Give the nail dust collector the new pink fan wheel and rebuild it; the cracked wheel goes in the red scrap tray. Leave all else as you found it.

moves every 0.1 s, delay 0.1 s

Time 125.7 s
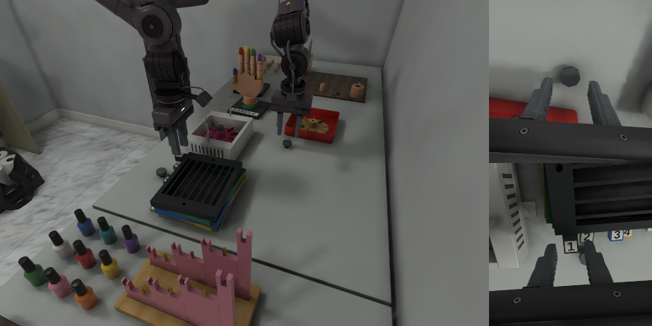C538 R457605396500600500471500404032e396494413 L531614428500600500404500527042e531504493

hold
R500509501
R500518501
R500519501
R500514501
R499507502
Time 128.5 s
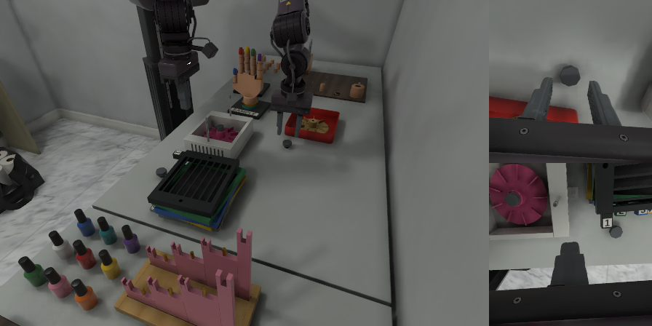C538 R460585415500600499469499405000e393484413 L532614429500600500404500527042e531504493

hold
hold
R497510493500500500532
R494522482
R491532473
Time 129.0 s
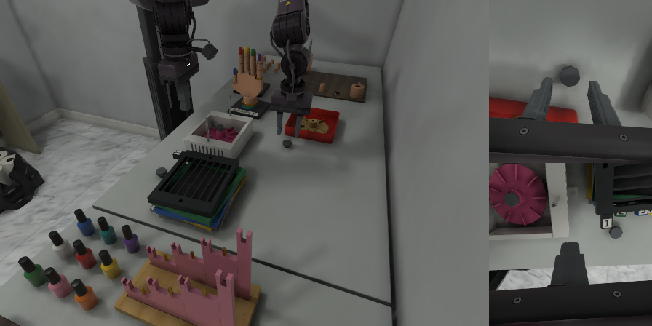C538 R459588412500600500469500405000e393487413 L531614429500600500404500527042e531504493

R490537469
R491533474
R493523482
R497511491
hold
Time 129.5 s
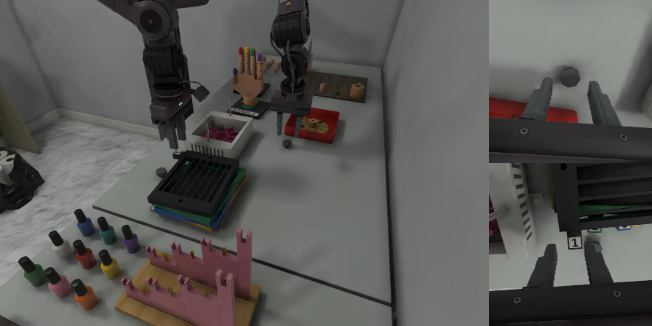C538 R455605398500600500469500405032e393495413 L531614428500600500404500527042e531504493

hold
hold
R500509501500499500500e509503499
R501519502
R501519502
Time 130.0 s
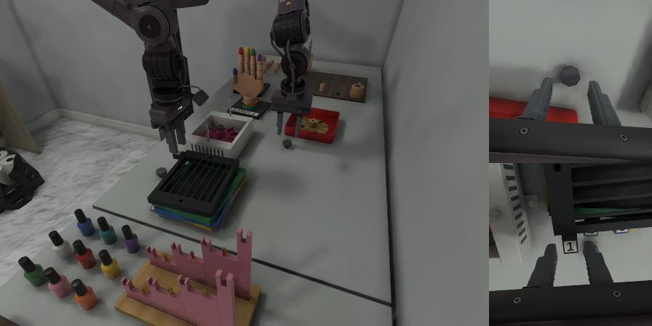C538 R455608399500600500470500405032e396496413 L531614428500600500404500527042e531504493

R500514502
R500507502
hold
hold
R499499501500500500468
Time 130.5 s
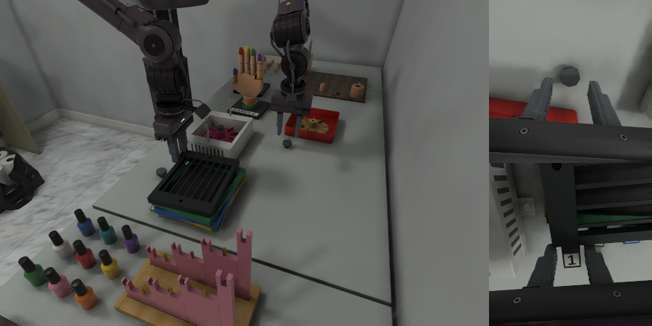C538 R455613399500600500470500405032e397499413 L531614428500600500404500527042e531504493

hold
hold
hold
hold
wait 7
R499486501
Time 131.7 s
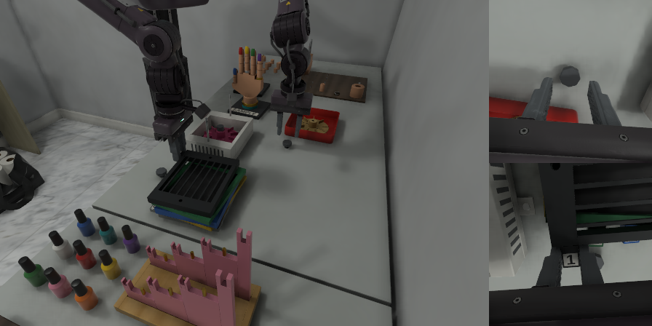C538 R455613399500600500470500405019e397499413 L531614428500600500404500527042e531504493

R499472501
R500460501
R501453504e493474501
R502452512
R504458522
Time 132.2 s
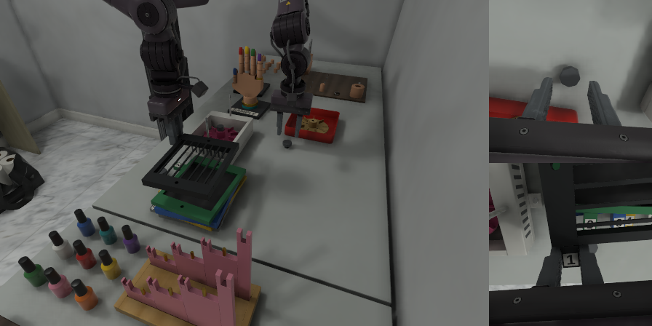C538 R455595400500600500470500405019e391487413 L531614428500600500404500527042e531504493

R506473535500501500500
R508488546
R509496551500501500500
R509499552500501500500e517500500
R509500551500501500500
